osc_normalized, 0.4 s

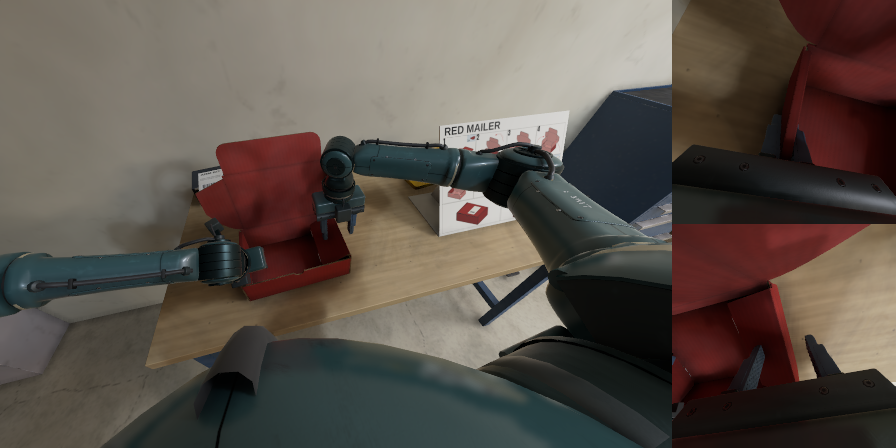R 466 -155 77, 1 0 -100, -4 -100 0, 58. L 473 82 26, 55 0 -83, 0 -100 1, 10. Base. Head -19 46. Camera 104 -26 500, 66 -23 -72, -32 -95 0

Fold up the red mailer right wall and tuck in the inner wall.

[0.038, 0.022, -0.133, -0.018, -0.293, 0.003, 0.42, 0.000, 0.000, 0.000, 0.000, 0.000, 0.000, 0.86, 0.000, 0.000, 0.000, 0.000, 0.000]
